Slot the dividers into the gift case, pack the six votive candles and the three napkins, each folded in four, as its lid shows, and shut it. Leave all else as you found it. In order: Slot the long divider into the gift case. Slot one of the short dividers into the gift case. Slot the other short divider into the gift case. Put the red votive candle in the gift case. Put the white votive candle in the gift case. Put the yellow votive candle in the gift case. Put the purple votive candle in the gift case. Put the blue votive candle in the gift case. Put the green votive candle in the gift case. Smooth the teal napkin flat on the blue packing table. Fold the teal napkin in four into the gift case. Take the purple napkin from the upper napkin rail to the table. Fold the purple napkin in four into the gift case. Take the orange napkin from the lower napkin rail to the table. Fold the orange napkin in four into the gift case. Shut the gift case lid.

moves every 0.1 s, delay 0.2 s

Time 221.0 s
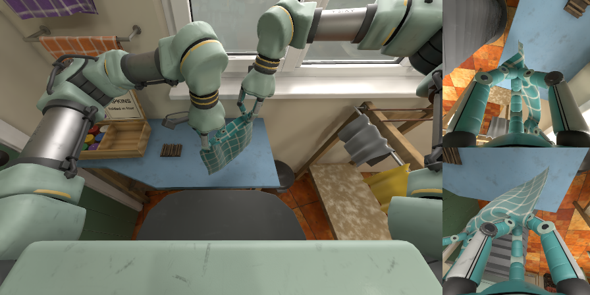C555 R518581339484598487592510462000t500497647i509504649m495505649e588515311 L488583314500600500418499557001t500510644i507498644m494496644e422542322 E500554

R495499506500476500500 L522498484500476500500m515509490e526503504
R494499504501476500500e486500505 L523498485500476500500e526501503
R494499503501476500500e480497506 L523498488500475500500
R493499501501475500500 L524498489500475500500
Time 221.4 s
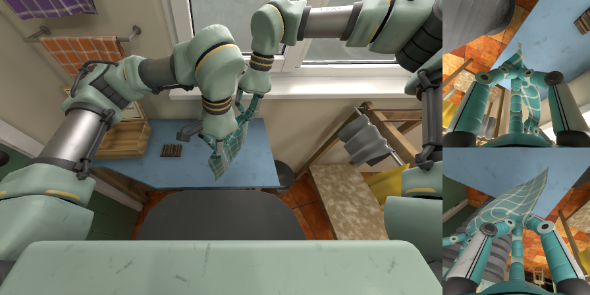C555 R517581342488598482599510491000t500497647i509504649m495506649e581514313 L496583308499600500405500530001t500510644i507499644m494496644e433545324 E500554

R492499501500475500500 L525499490500475499500
R491498500500475500500 L525498491500476499500
R491499500500476500500 L524498491501476499500i484506490
R492499500500478499500 L522498492500478500500
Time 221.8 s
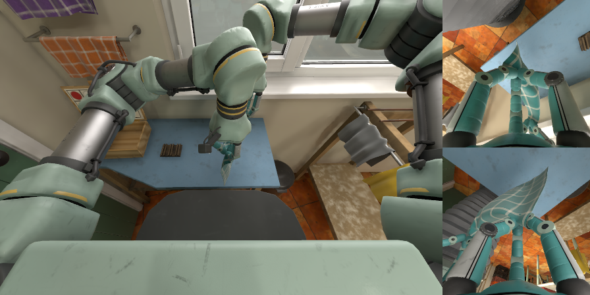C555 R515581343493598480598510518000t500497647i509503649m495506649e576513315 L504583305500600500400500504001t500510644i507499644m494496644e442547324 E500554

R493499500500481500500 L519499493500481500500
R495499499500485500500 L515499494500485500500
R496499499500489500500 L511499496500489500500
hold
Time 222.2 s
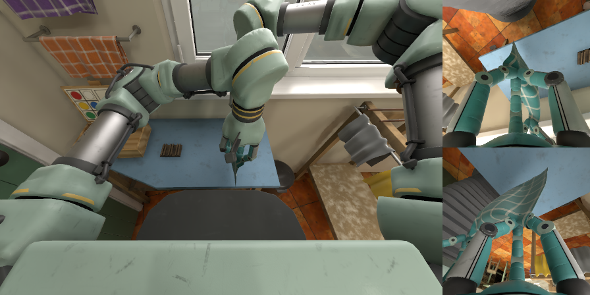C555 R513581343498598479591510540000t500497647i509503649m495506649e571512316 L511582303500600500402500481001t500510644i507499644m494496644e450548324 E500554

hold
hold
hold
hold
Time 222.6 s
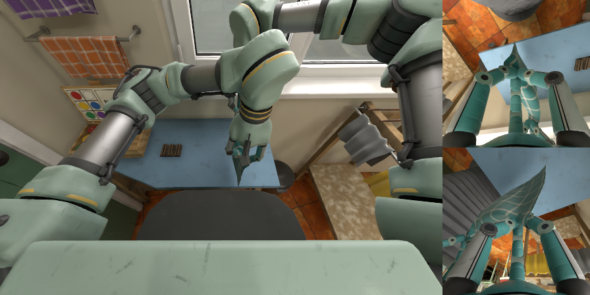C555 R513581343500598479588510546000t500497647i509503649m495506649e570512316 L513582303500600500404500474001t500510644i507499644m494496644e452548324 E500554

hold
L499499498
hold
hold
